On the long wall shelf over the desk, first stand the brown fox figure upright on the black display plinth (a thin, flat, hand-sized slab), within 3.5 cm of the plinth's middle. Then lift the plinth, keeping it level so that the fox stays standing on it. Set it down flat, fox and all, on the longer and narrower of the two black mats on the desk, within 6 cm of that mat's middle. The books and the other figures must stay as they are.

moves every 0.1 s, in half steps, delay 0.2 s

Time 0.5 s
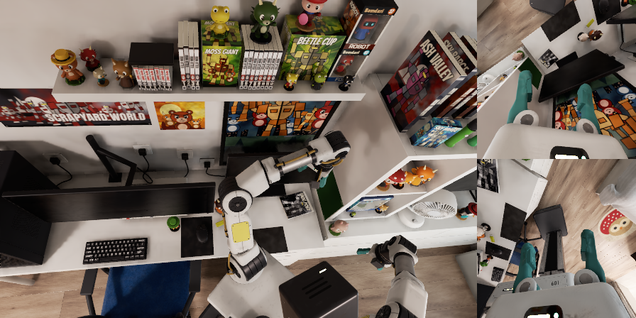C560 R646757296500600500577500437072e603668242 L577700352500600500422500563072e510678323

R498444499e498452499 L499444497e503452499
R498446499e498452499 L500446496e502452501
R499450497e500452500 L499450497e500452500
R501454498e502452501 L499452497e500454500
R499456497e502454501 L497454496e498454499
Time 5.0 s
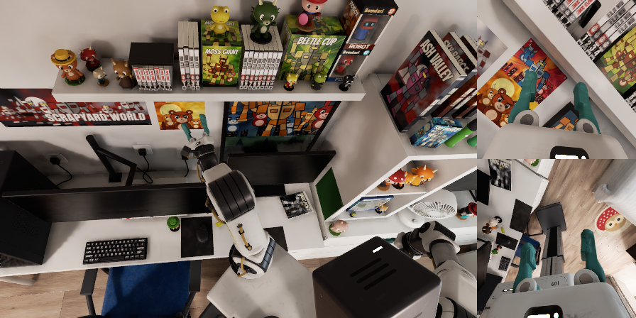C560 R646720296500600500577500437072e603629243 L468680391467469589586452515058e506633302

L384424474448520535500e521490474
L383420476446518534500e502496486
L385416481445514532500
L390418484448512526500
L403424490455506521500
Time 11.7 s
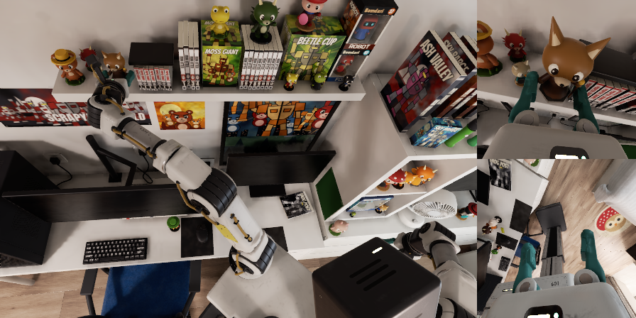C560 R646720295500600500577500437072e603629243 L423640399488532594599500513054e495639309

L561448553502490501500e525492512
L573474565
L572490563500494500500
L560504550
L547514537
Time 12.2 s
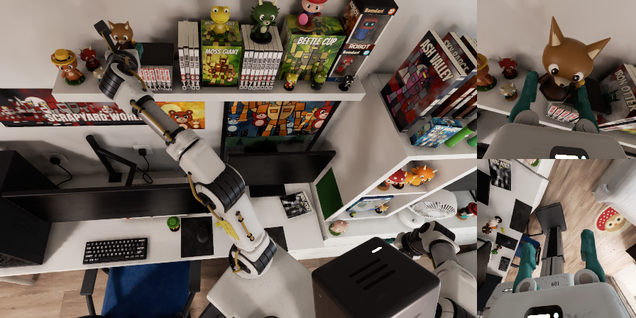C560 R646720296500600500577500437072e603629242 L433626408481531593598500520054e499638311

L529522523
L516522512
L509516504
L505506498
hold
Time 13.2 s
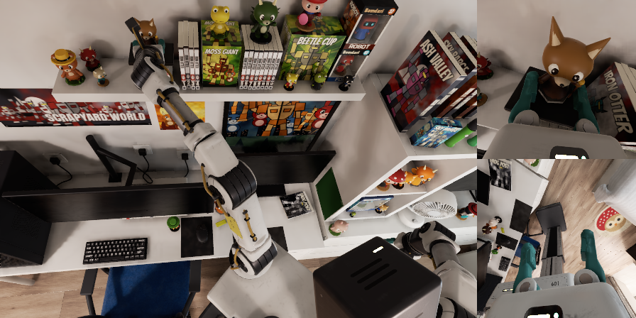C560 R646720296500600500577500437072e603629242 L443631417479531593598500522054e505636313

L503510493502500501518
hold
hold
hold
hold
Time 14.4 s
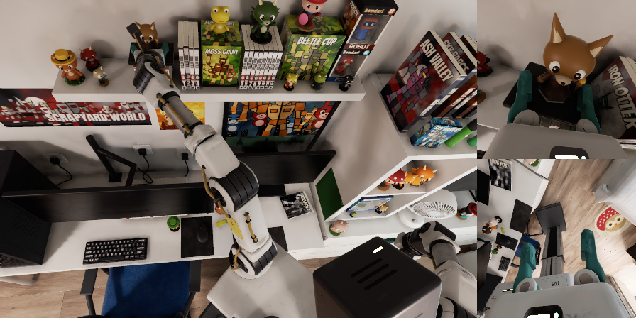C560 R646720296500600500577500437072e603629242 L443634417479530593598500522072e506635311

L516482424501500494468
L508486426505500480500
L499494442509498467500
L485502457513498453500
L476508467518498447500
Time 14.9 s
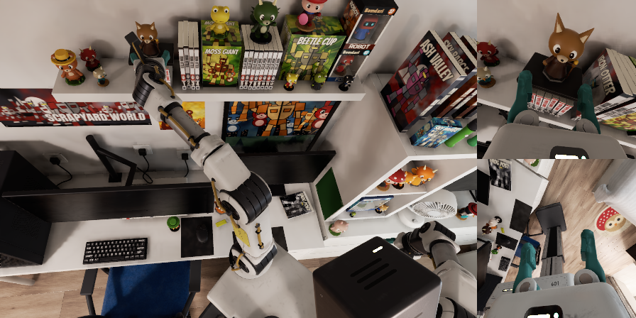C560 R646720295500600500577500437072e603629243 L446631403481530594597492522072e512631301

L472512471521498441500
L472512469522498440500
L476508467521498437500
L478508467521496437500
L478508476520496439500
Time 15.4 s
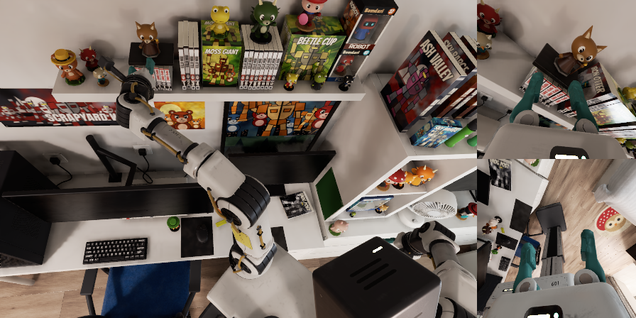C560 R646720296500600500577500437072e603629243 L441633396490522597585451520040e510631301

L476510486520494439500
L476510500518494438500
L478512510518492438500
L481512513516492443500
L483510512514492447500
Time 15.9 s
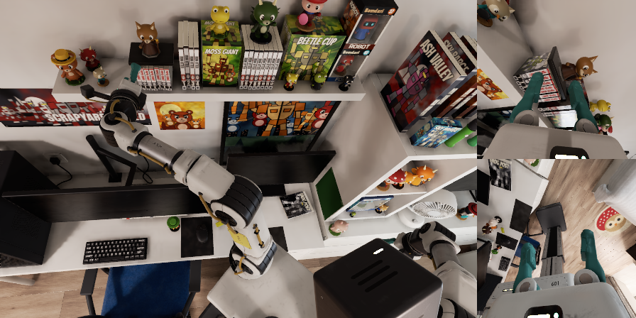C560 R646720296500600500577500437072e603629242 L434636392494509599543410510040e506633302

L485506508511492457500e486504502
L489504506510494465500
L492504503507496475500
L496502500504498482500
L498500499
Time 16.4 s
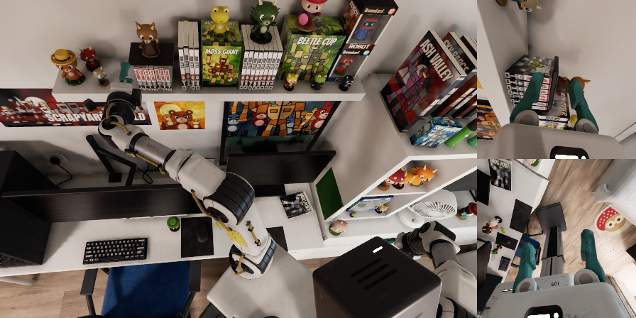C560 R646720296500600500577500437072e603629243 L430639395490501600506400502040e503634303

L501498498
hold
hold
hold
L501498512
L500498529
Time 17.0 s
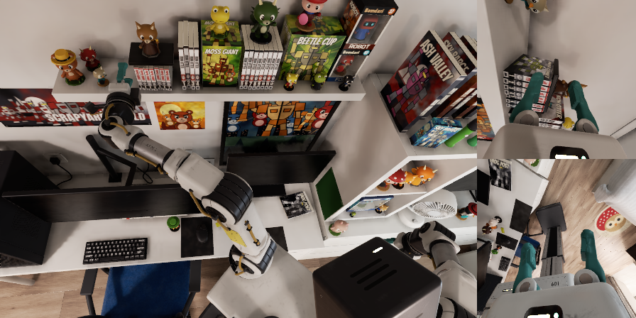C560 R646720296500600500577500437072e603629243 L430639396490501599500400501040e502634303

L499498539
L499498539502498501500
L501498536
L504496533
L503496530
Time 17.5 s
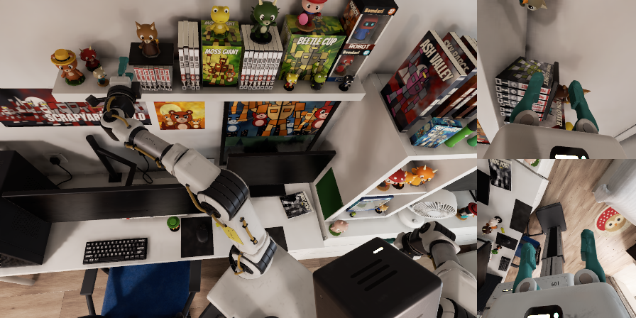C560 R646720296500600500577500437072e603629243 L429639402490501599500400501040e500636307

L503496530
L502498528
L502498523
L503498512
hold
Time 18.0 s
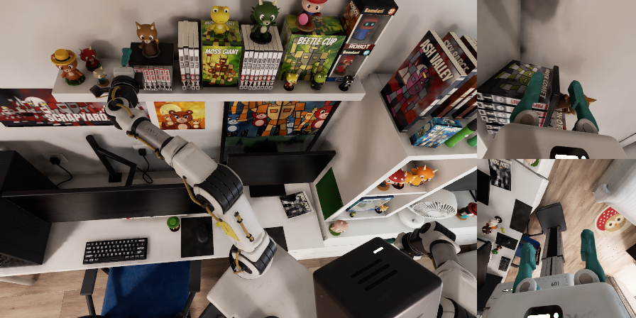C560 R646720296500600500577500437072e603629243 L429639411489500599500400500040e497639311

hold
L502496496500500500460
hold
L502498496
hold
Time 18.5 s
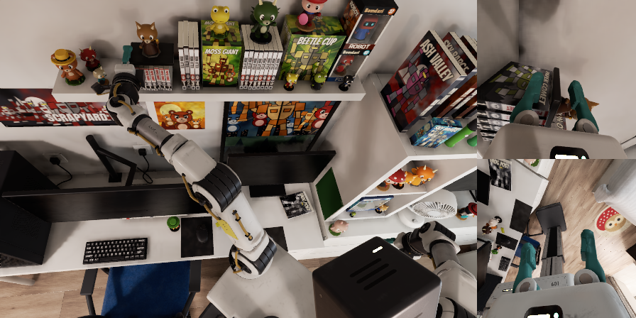C560 R646720296500600500577500437072e603629243 L429639413489500599500400500037e497639312

hold
hold
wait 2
L495494497
L487492499501502498500
L484494497
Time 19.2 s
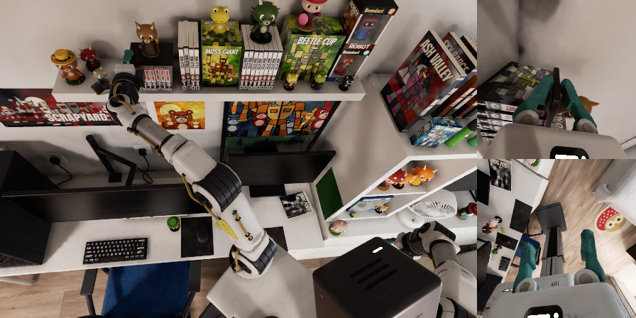C560 R646720296500600500577500437072e603629243 L429639413489500599500400500011e497639312

L486500496503500499521
hold
L500498496
hold
hold
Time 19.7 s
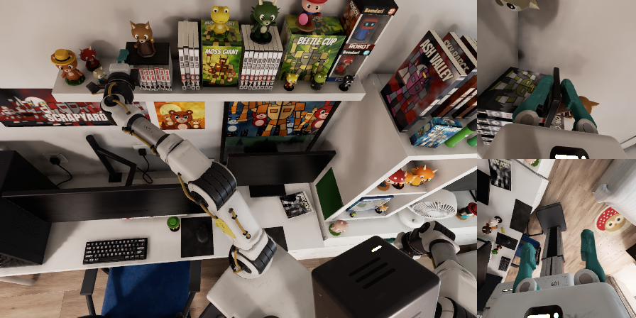C560 R646720296500600500577500437072e603629243 L426639413490500599500400500011e494641313

hold
hold
hold
hold
L510496498
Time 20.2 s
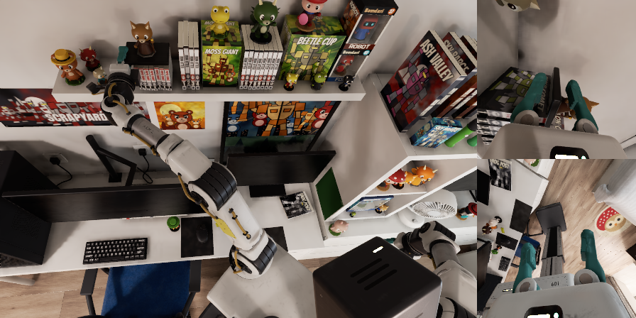C560 R646720296500600500577500437072e603629243 L426639413489500599500400500032e494641313

L515498501
L516498503499502502500
L514500502
L509498500
L505498498
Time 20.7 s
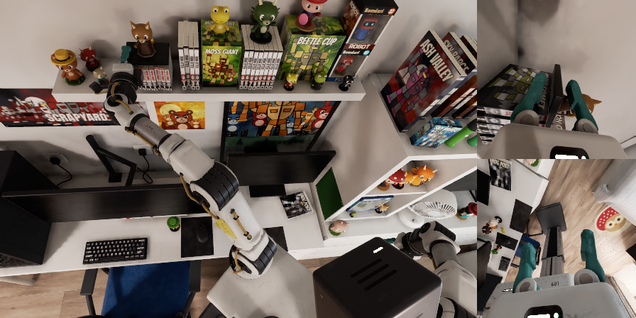C560 R646720296500600500577500437072e603629243 L429639414490500600501400500032e495640313

hold
L502496496500500500468
hold
hold
L502498496
hold
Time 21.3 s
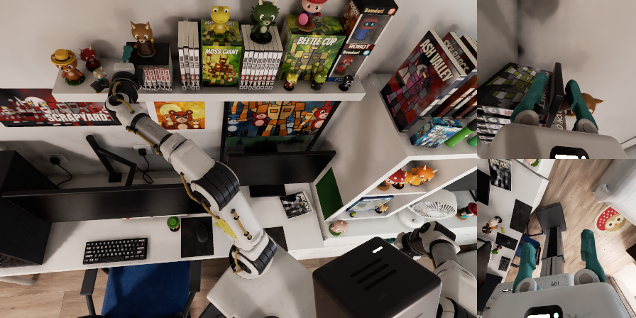C560 R646720296500600500577500437072e603629243 L429639414490500600500400500011e496640313

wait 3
L499488497
L499478497500498500500
L499472497501498498500
L499474497
L499482497
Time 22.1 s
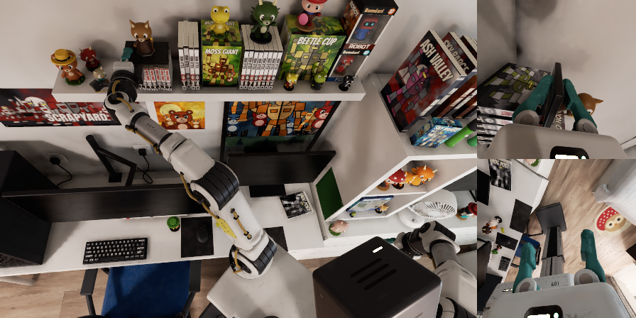C560 R646720296500600500577500437072e603629243 L428637414490500599500400500011e496640313

hold
L502496496
hold
hold
L504496482
L505496465
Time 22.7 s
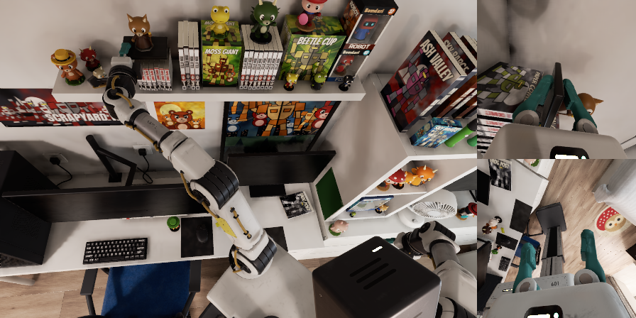C560 R646720296500600500577500437072e603629243 L428634414489500599500400500011e495641314

L507496443
L508494426
L510494412
L512494404
L511494401
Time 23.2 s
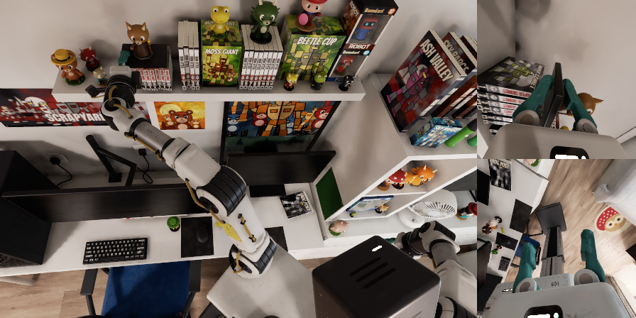C560 R646720296500600500577500437072e603629243 L430634402489500599500400500011e501635306

L509494405
L509496416
L508496426
L507496443
L505496461
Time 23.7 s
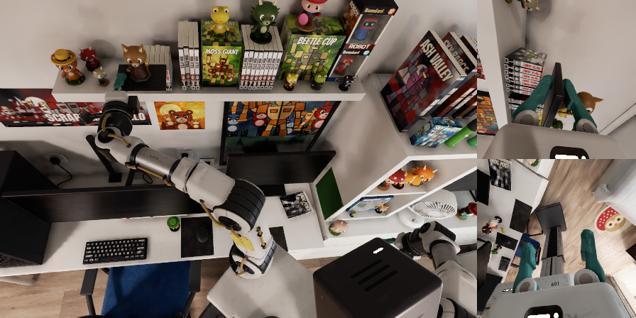C560 R646720296500600500577500437072e603629243 L432634381489500599500400500011e510631297

L504496478
hold
hold
hold
L507510494500498500500
L512526493500496500500
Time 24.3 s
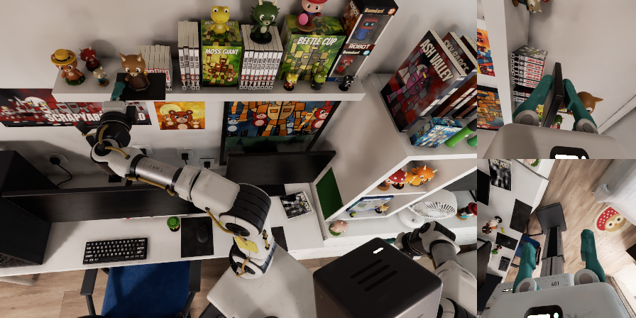C560 R646720296500600500577500437072e603629243 L432633376489500599500400500011e511630296

L520542490501494498500
L527556489501494498500
L535574488500492500500
L539586487500490500500
L544598487500488500500
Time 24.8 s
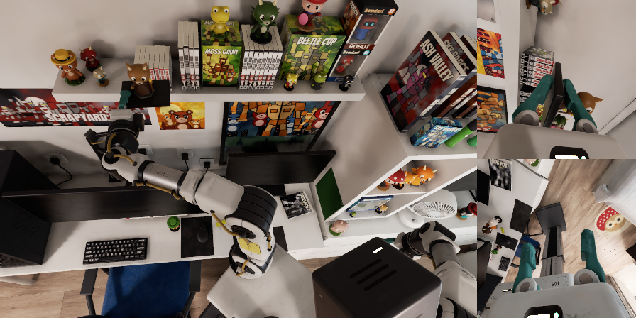C560 R646720296500600500577500437072e603629243 L435641375486500599500400500011e515629294

L546606491498488499500
L547610493498488499500
L547610498499488497500
L547610504501488498500
L547610513500488500500
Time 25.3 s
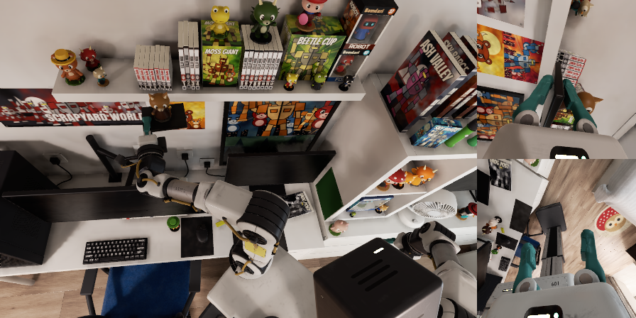C560 R646720296500600500577500437072e603629243 L446668372475500597500400500011e520628292

L546608524500488500500
L547602535500488500500e450514545
L551592551500488500500
L556582559500488500500
L570568564501488498500
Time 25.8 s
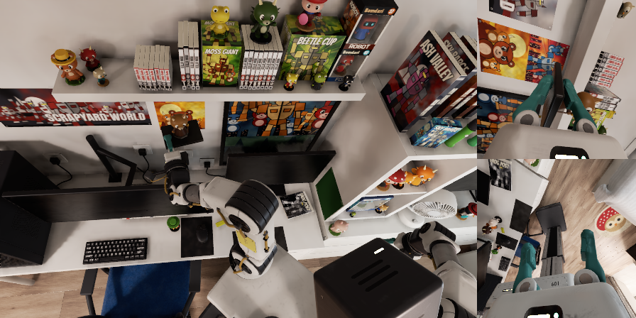C560 R646720296500600500577500437072e603629242 L457694378465500594500400500011e510631301

L581560558501486498500
L594556540500482500500
L602556519500480500500
L602556495500478500500
L599558478500476500500e504546577
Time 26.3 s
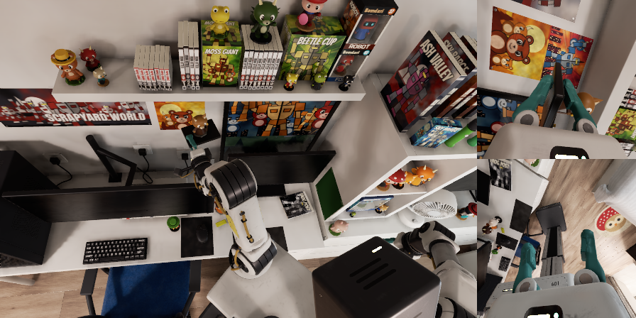C560 R646720296500600500577500437072e603629242 L475710392454500589500400500011e506638318

L595560463500476500500e506556582
L595560454503478499500e510568587
L591560448503480499500e532574588
L586560443503480499500e563574583
L584560438500480500500e591572574
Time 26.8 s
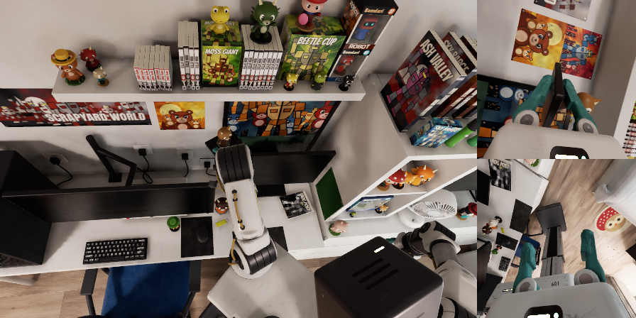C560 R646720296500600500577500437072e603629242 L496724386439501580500400501011e507648333

L582560433502480501500e608572562
L580560429502480501500e616572545
L576560427503480499500e621570526
L575558425501480498500e622566509
L571558423501482498500e623562492
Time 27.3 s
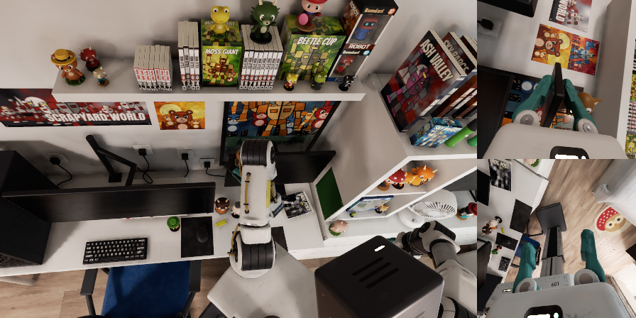C560 R646720296500600500577500437072e603629243 L516739372428500569500400501011e527665350

L570558420504482497500e624560476
L569558420504482497500e620556461
L568556417504482497500e615552448
L564558415501484498500e610550435
L561558412502484496500e603550422
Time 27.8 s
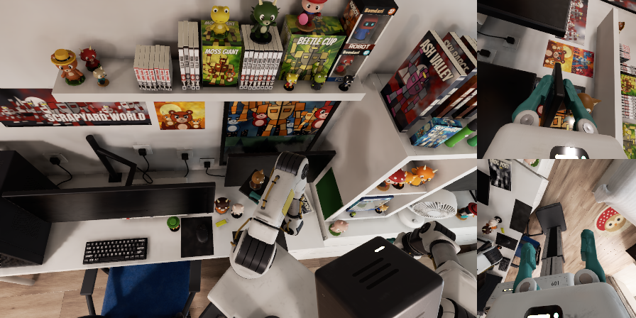C560 R646720296500600500577500437072e603629242 L536755352417500556501400501011e562683345

L560556411502486496500e590548416
L560556409502486496500e574548418
Re502500501 L557554412502486496500e561550418
L551550416502488496500e543550432
L544544421504490497500e531554444
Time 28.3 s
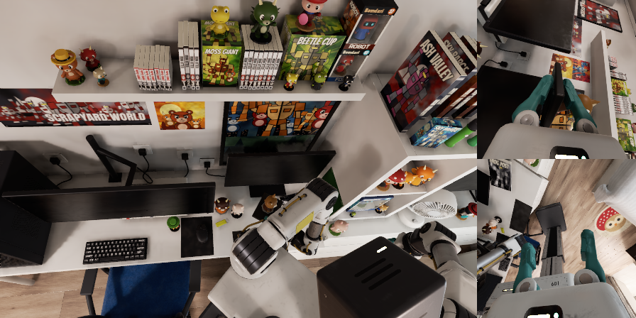C560 R647720296500600500577500437072e603630242 L549767332412500547501400501011e580692330

L535540435504492497500
L527532447502492496500
L520520461502494496500
L515516474
L507508490504498497500
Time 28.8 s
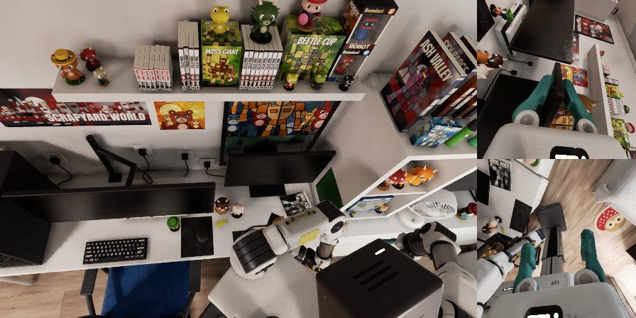C560 R647720295500600500577500437072e603630242 L560777314408500540501400501011e587704317

hold
hold
hold
L498500499
R496500498
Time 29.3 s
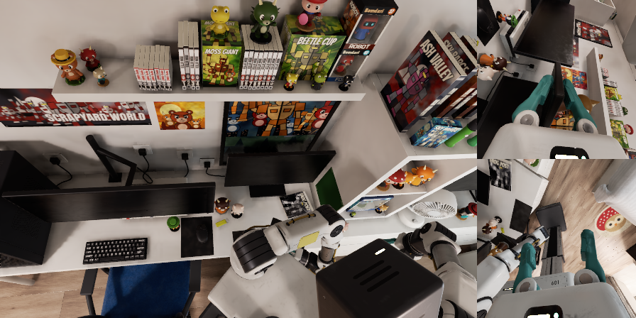C560 R647720296500600500577500437072e603630242 L562779311407501538500400500011e588707316

R496506498 L498506499
R498514499e503510504 L498514499e499516497
R498524499e501522503 L498524499e501526498
R498532499e500536500 L498534499e500536500
R496540498e500544500 L497540501e500542500
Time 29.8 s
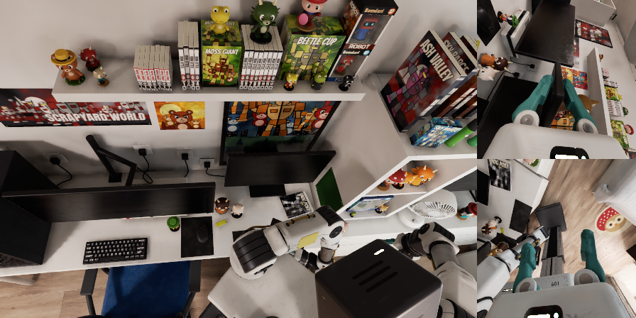C560 R647723295500600500577500437072e603632243 L562782311408501538500400500011e588710315

R496548498e502548501 L498548499e500552500
R496556498e502550505 L498556499e499558497
R496558498e504550506 L498558499e500560496
R496552498e503548504 L496552500e499552497
R498546499e502546501 L498546499e500546500
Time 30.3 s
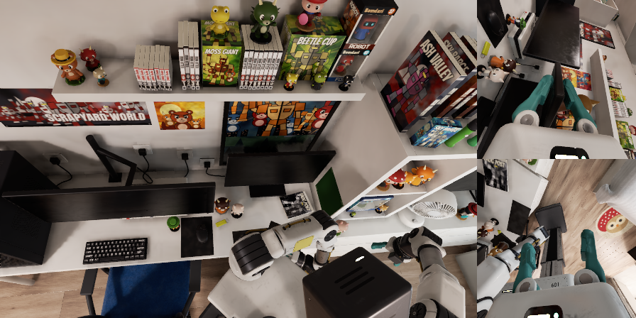C560 R647735295500600500577500437072e603643243 L562794311407500538500400500011e588722315

R498544499e500546500 L498544499e500546500
R497542501e500546500 L498542499e500544500
R496542498e500546500 L498542499e500546500
R498542499e500546500 L498542499e500546500
R496546498e500546500 L498546499e500548500
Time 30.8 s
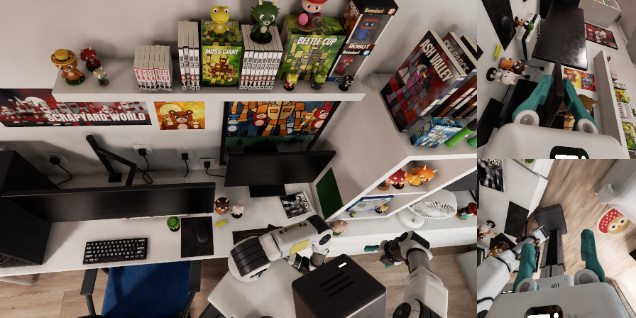C560 R647745295500600500577500437072e603652243 L562805311408501538499400500011e588731315

R498544499e500546500 L496544498e500546500
R496544498e500548500 L496544498e500546500
R498544499e500548500 L498544499e500546500
R496546500e500548500 L498546499e500548500
R498548499e501548503 L498548499e500550500
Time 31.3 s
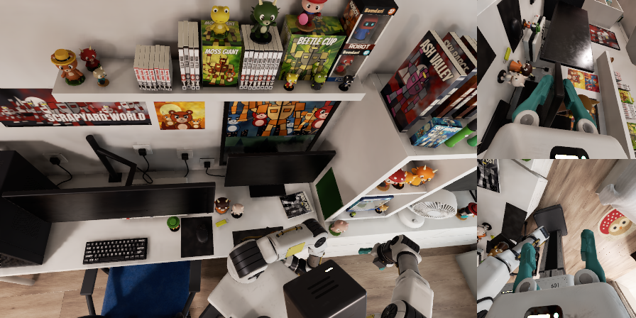C560 R647756295500600500577500437072e603663243 L562815311408501538499400500011e588742315

R498544499e500546500 L497544501e500546500
R498542499e500546500 L497544501e500546500
R498544499e500546500 L498544499e500546500
R496546498e502548501 L498546499e501548498
R496548498e502548501 L498546499e501550498
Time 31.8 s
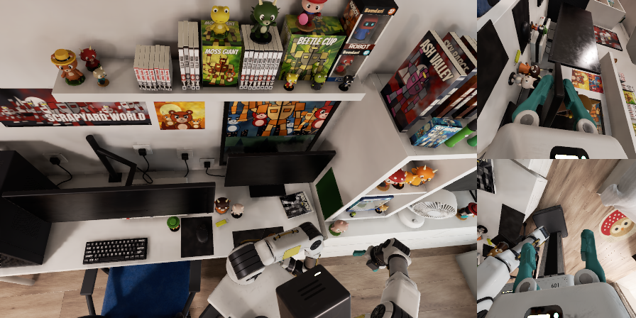C560 R647768295500600500577500437072e603677243 L562828311408501538499400500011e588756315

R498546499e500548500 L498546499e500548500
R498544499e500548500 L498544499e500548500
R498544499e500548500 L498544499e500548500
R496546498e500548500 L498546499e500548500
R496548498e499548502 L498548499e500550500
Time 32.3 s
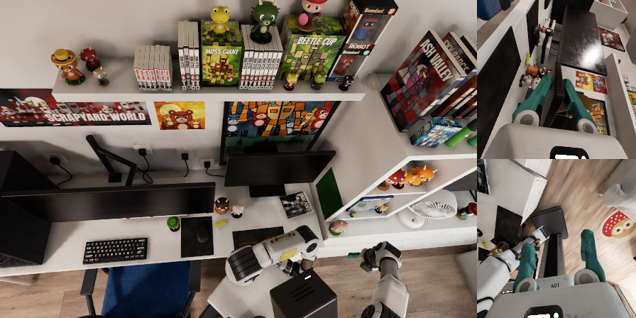C560 R647780295500600500577500437072e603688243 L562839311408501538499400500011e588767315

R498546499e500548500 L498546499e500548500
R498544499e500548500 L498544499e500546500
R498542499e500548500 L498542499e500544500
R497536501e497546496 L498536499e502540501
R498528499e497540496 L498528499e501532503
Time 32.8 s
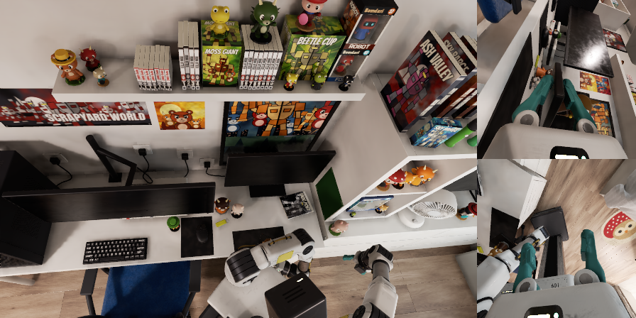C560 R647791295500600500577500437072e603700243 L562851311408501538499400500011e588778315

R498518499e497528496 L498518499
R496510498 L498510499
hold
hold
hold
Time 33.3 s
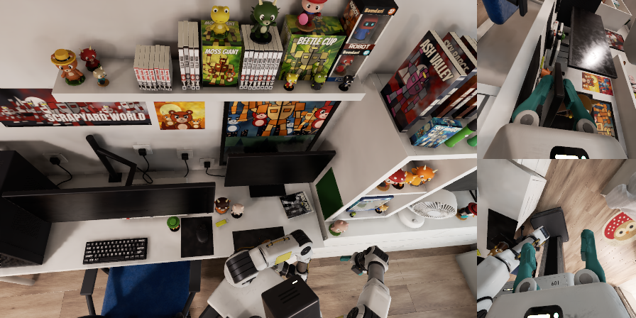C560 R647796295500600500577500437072e603705242 L562855311408501538499400500011e588783315

L496510503
R498498499 L496520505
L495528506501500503500
L494530508
L494530508
L495526506
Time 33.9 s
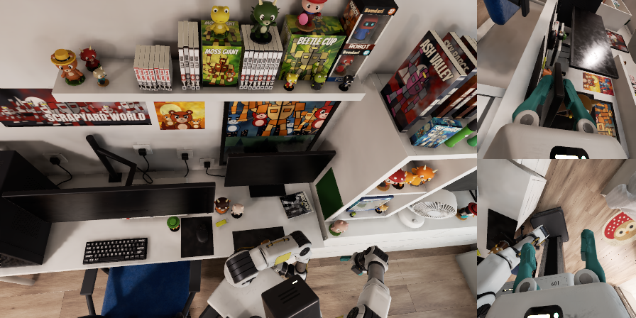C560 R647796295500600500577500437072e603705242 L562859312407499538501400500011e587788315

L496522503
L497518501
L498516499
L498514499498500499540
L498510499498500499540
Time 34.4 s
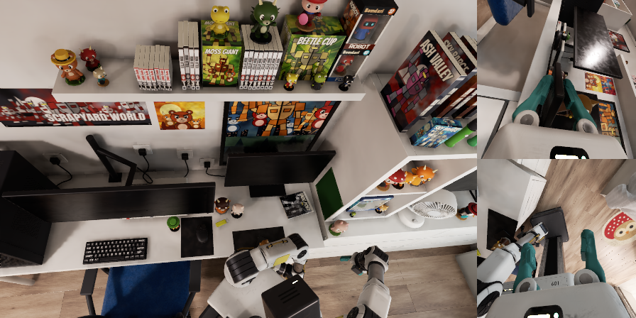C560 R647796295500600500577500437072e603705242 L561865313407499538501400500011e586793313

L498504499500500500540
L498502499500500500540
L497502501498500499540
L498500499498500499540
L498498499501500498521
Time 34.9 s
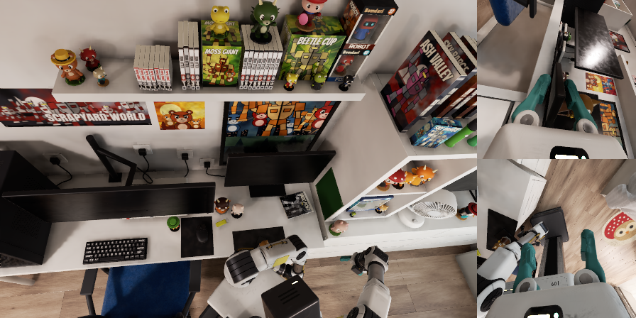C560 R647796295500600500577500437072e603705242 L561867313407499538501400500030e586794313

hold
L498498499500500500500
hold
L498500499
hold
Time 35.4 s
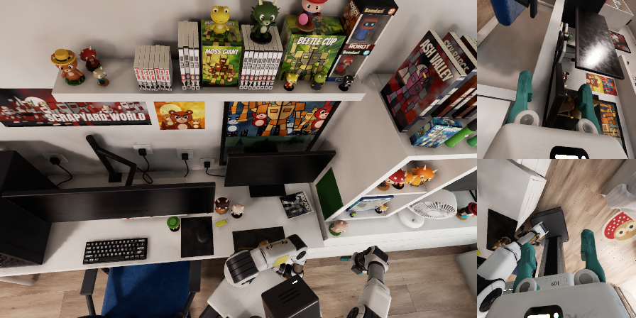C560 R647796295500600500577500437072e603705242 L561867313407500538500400500072e586794313

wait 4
L496500503
hold
hold
hold
L496496485
